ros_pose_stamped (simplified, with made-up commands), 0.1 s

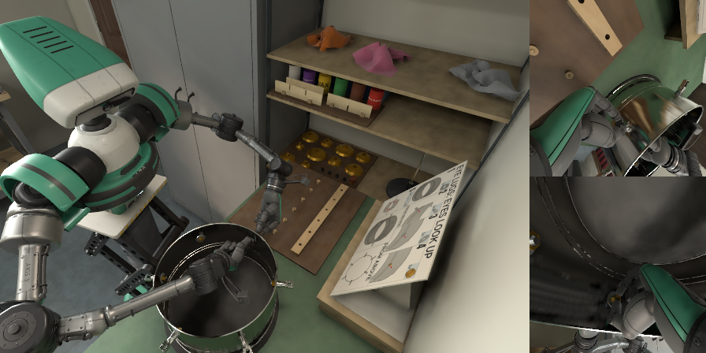R 465 -33 115, 24 97 -1, -26 6 -96, 2, tips 18 34 106, 19 57 108, 7 44 70, -10 40 62, -21 40 56. L 482 10 115, -25 -97 0, -27 7 96, 0, tips 16 -39 123, 16 -53 125, 6 -45 63, -10 -43 56, -22 -42 51. Base. Camera 671 -489 833, -24 69 -68, 94 33 0
right_pose: {position: {x: 0.4654, y: -0.0325, z: 0.1147}, orientation: {x: -0.687, y: 0.181, z: 0.011, w: 0.704}}
right_gripper: {position: 0.0019}
right_thumb: {thumb_x: 0.0182, thumb_y: 0.0336, thumb_z: 0.1058}
right_index: {index_x: 0.0187, index_y: 0.0574, index_z: 0.1083}
right_middle: {middle_x: 0.0066, middle_y: 0.0437, middle_z: 0.0697}
right_ring: {ring_x: -0.0097, ring_y: 0.0400, ring_z: 0.0615}
right_little: {little_x: -0.0207, little_y: 0.0399, little_z: 0.0555}
left_pose: {position: {x: 0.4816, y: 0.0096, z: 0.1146}, orientation: {x: 0.683, y: -0.187, z: 0.013, w: 0.706}}
left_gripper: {position: 0.0000}
left_thumb: {thumb_x: 0.0159, thumb_y: -0.0386, thumb_z: 0.1234}
left_index: {index_x: 0.0164, index_y: -0.0532, index_z: 0.1253}
left_middle: {middle_x: 0.0065, middle_y: -0.0448, middle_z: 0.0627}
left_ring: {ring_x: -0.0104, ring_y: -0.0433, ring_z: 0.0555}
left_little: {little_x: -0.0221, little_y: -0.0422, little_z: 0.0508}
base: {forward: 0.0000, left: 0.0000, turn_left: 0.000}

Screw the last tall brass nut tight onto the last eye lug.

right_pose: {position: {x: 0.4665, y: -0.0322, z: 0.1154}, orientation: {x: -0.662, y: 0.255, z: 0.089, w: 0.699}}
right_gripper: {position: 0.0000}
right_thumb: {thumb_x: 0.0182, thumb_y: 0.0381, thumb_z: 0.1032}
right_index: {index_x: 0.0203, index_y: 0.0483, index_z: 0.1041}
right_middle: {middle_x: 0.0066, middle_y: 0.0437, middle_z: 0.0667}
right_ring: {ring_x: -0.0097, ring_y: 0.0400, ring_z: 0.0585}
right_little: {little_x: -0.0207, little_y: 0.0399, little_z: 0.0535}
left_pose: {position: {x: 0.4821, y: 0.0087, z: 0.1154}, orientation: {x: 0.629, y: -0.316, z: 0.151, w: 0.694}}
left_thumb: {thumb_x: 0.0165, thumb_y: -0.0508, thumb_z: 0.1186}
left_index: {index_x: 0.0186, index_y: -0.0405, index_z: 0.1208}
left_middle: {middle_x: 0.0065, middle_y: -0.0446, middle_z: 0.0623}
left_ring: {ring_x: -0.0107, ring_y: -0.0429, ring_z: 0.0557}
left_little: {little_x: -0.0217, little_y: -0.0421, little_z: 0.0507}
base: {forward: 0.0001, left: -0.0001, turn_left: -0.001}
